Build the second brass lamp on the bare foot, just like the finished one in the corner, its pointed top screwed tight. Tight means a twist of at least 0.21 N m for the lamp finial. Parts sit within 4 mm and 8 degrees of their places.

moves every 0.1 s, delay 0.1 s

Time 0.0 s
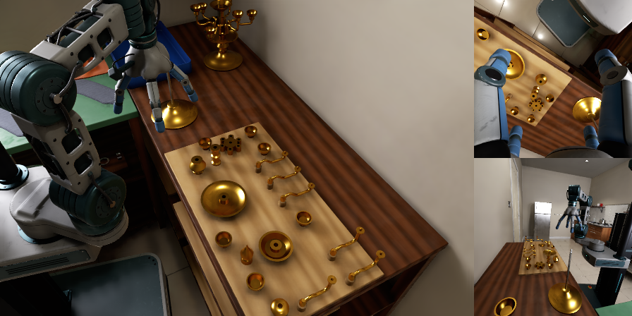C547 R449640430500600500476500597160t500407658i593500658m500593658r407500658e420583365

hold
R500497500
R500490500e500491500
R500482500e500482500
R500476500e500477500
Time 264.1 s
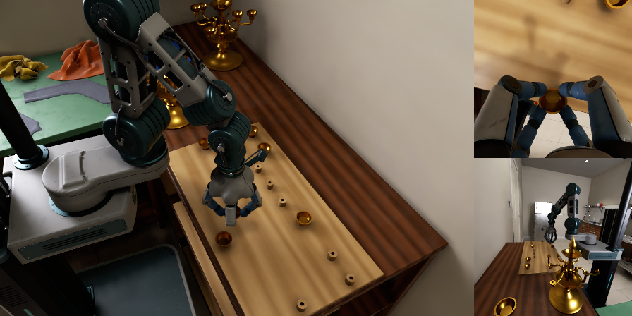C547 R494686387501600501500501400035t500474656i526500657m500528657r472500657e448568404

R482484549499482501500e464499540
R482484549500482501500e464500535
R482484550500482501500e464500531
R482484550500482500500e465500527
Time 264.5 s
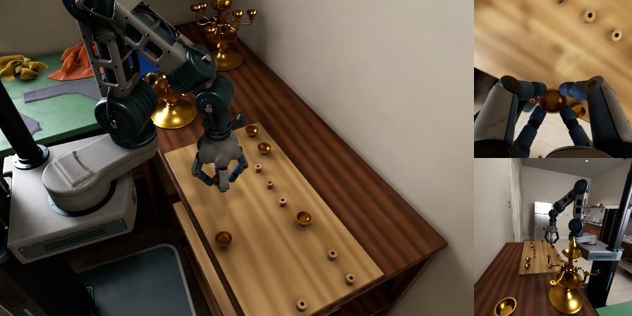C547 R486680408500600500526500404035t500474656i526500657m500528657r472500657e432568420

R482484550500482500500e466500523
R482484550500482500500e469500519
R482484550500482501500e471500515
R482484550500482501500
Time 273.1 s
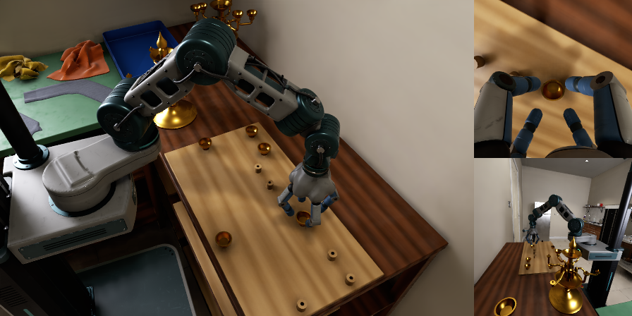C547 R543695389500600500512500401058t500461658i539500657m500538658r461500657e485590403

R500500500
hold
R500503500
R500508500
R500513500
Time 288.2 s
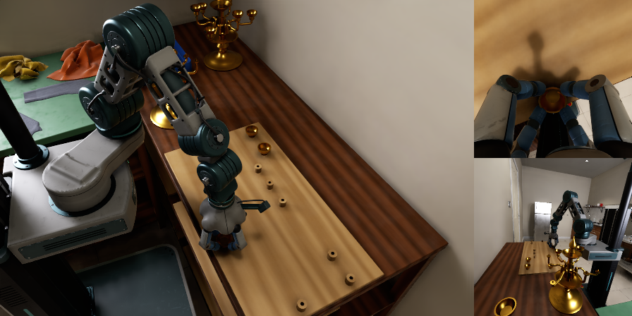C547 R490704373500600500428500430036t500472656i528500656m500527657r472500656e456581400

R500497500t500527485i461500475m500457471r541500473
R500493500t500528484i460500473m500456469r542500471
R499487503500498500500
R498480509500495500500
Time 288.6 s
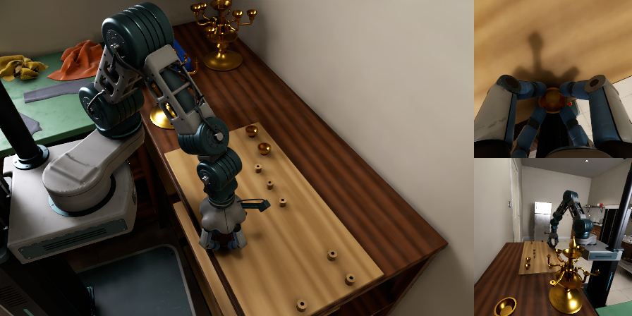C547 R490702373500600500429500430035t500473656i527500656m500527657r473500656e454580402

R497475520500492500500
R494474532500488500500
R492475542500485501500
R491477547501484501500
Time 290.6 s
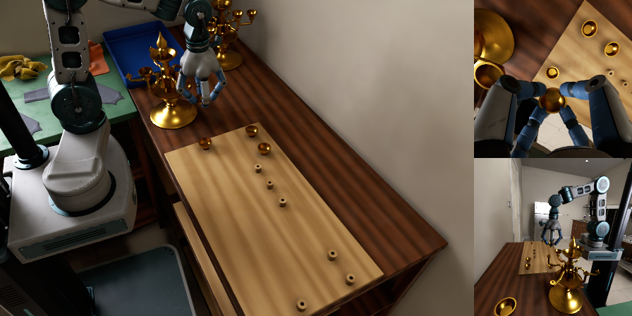C547 R472659472501600500534500406035t500473656i527500656m500527657r473500656e413570438

R492482550500483500500
R491482550500483500500
R491483550501484500500
R492484549501485500500
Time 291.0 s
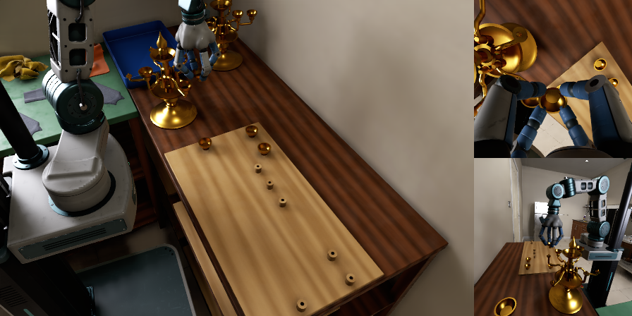C547 R469652491501600500554499416035t500473656i527500656m500527657r473500656e416572446

R493485543501487500500
R494488535500489501500
R496492525500493501500
R498496517501497500500
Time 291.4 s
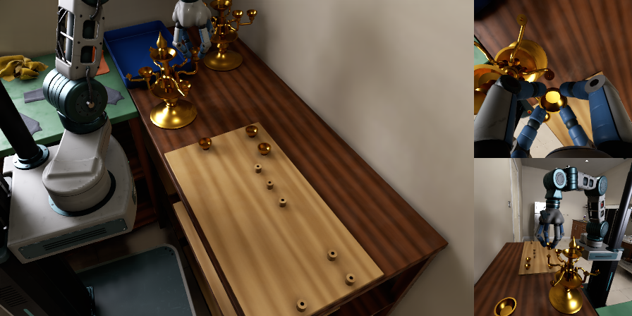C547 R466646508500600499568499427035t500473656i527500656m500527657r473500656e420575454

R498498510
hold
hold
hold
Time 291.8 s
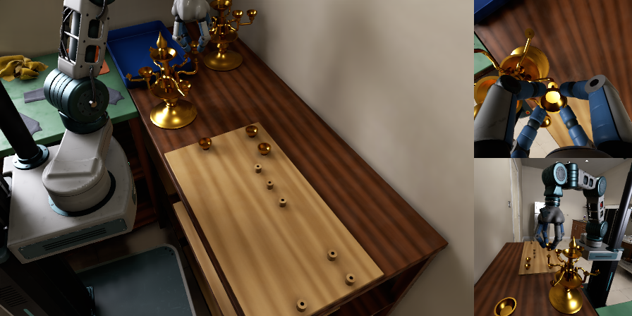C547 R465646512500600500569500428035t500473656i527500656m500527657r473500656e421575455

R500501499
R500503499
R501505500
R501505500
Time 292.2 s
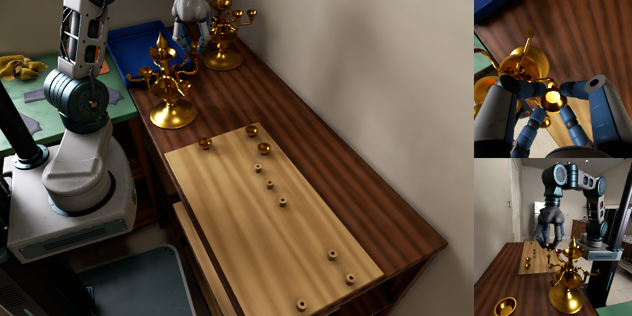C547 R465647512500600500569500428035t500473656i527500656m500527657r473500656e421575455

R501505499499500501500i460501474m501455467r542501472
R500505499
R500505499
R500505499
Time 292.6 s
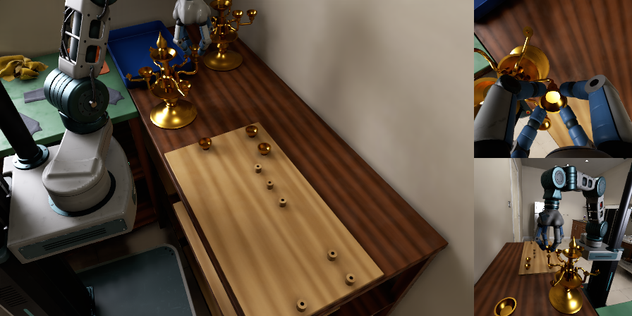C547 R466649512499600499569500428035t500473656i527500656m500527657r473500656e421576455

R500505500
R500505500
R500505500
R500505499
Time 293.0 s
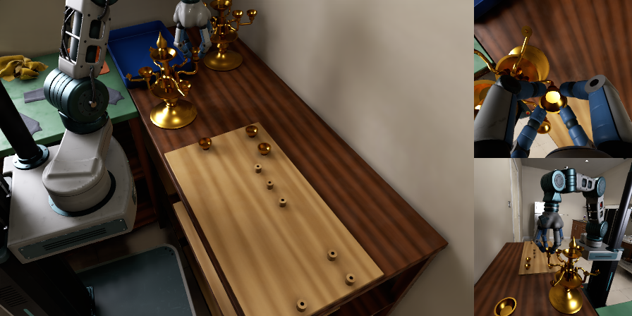C547 R466651511499600499569500428035t500473656i527500656m500527657r473500656e422576456

R500505500
R500505500
R500504500
R500499500t500527485i460501474m501455467r542501472
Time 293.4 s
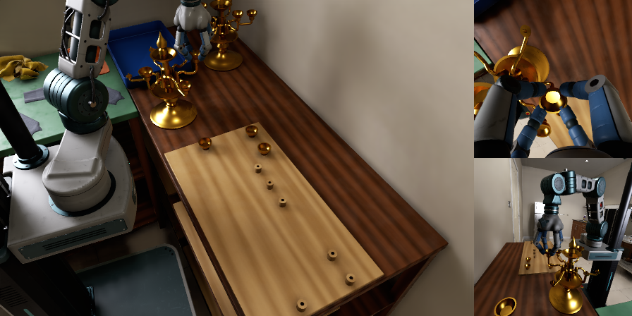C547 R466653511500600500569500428035t500473656i527500656m500527657r473500656e422576456

R500499500i460501474m501455467r542501472
R500500500i460501474m501455467r542501472
Ri460501474m501455467r542501472
Ri460501474m501455467r542501472
Ri460501474m501455467r542501472
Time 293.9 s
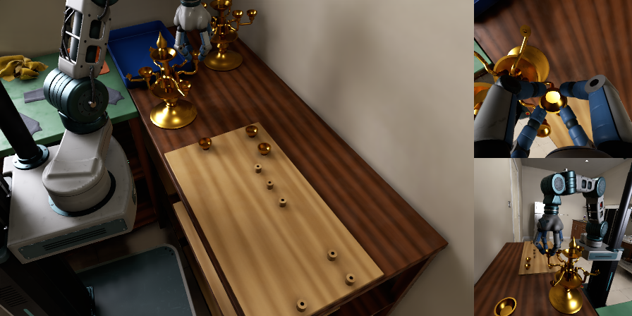C547 R466653512499600499569500428035t500473656i527500656m500527657r473500656e422576456

Rt500525487i463501478m501458471r538501476
Rt500512495i482501492m501479490r519501491
R500500499499500500500t500499500i501500500m500501500r499500500
Rt500497500i502500500m500503500r497500500
Rt500496500i504500500m500504500r496500500
Rt500492500i508500500m500509499r492500500
Rt500492501i509500501m500509500r492500501
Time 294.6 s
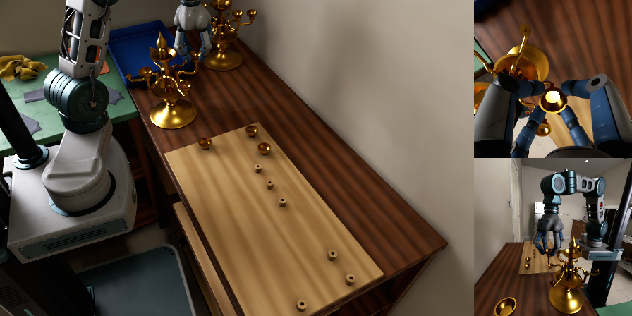C547 R466653511499600499569499428043t500469656i531500656m500531657r469500656e422576456

Rt500495501i506500501m500507500
Rt500498501m500503501
hold
hold
R500497500r499500500
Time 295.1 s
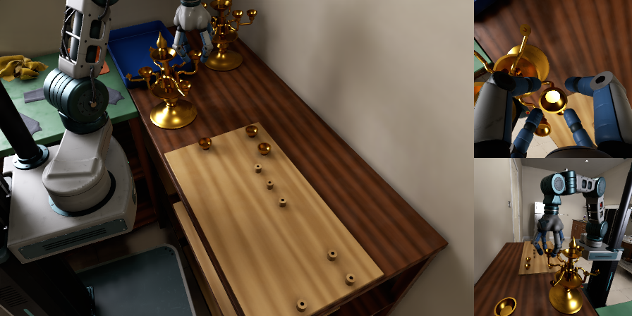C547 R465653511499600499569499428058t500462657i538500657m500539658r462500657e422576456

R500492500
R501484499500501500500
R503477496500503500500
R513478487500505500500
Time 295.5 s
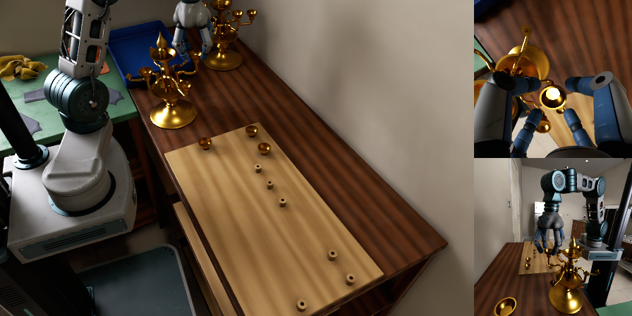C547 R466649511500600499568499427058t500462657i538500657m500539658r462500657e422576455

R525484475500507500500
R534496467500509500500
R536508463500510500500
R536516463500510500500
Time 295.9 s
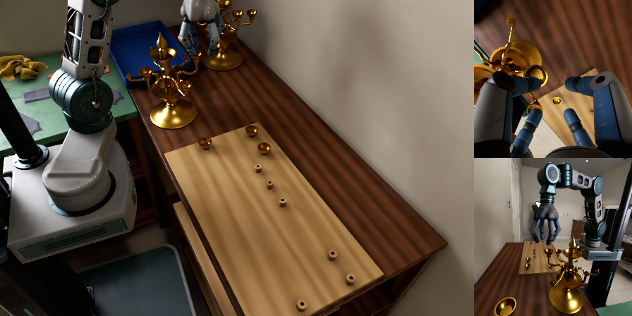C547 R478645498500600499558500419058t500462657i538500657m500539658r462500657e426574450

R536519464500510500500
R536521464500510500500
R535522464500509499500
R534522465500509499500
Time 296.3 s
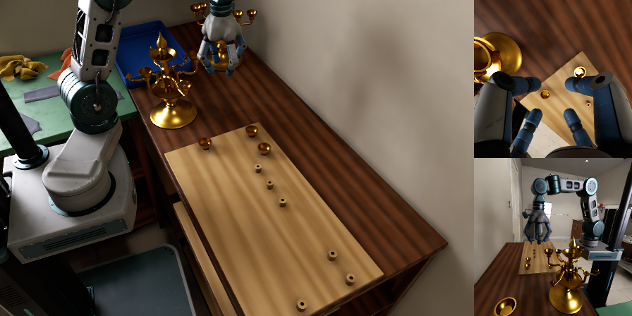C547 R492652485499600499548500412058t500462657i538500657m500539658r462500657e434574446

R534522465500510499500
R535525465500510500500
R533527467500510500500
R530532469500510499500e525512495
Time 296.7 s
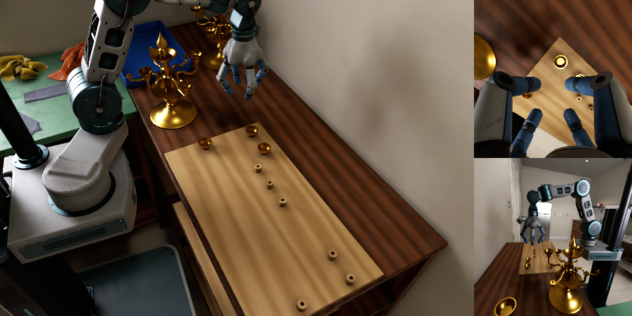C547 R506663470499600500535500406058t500462657i538500657m500539658r462500657e445577442

R527536472500509499500e525514496
R523541477500509499500e526515497
R520545481500510499500e526515497
R513543487500509499500e521516499
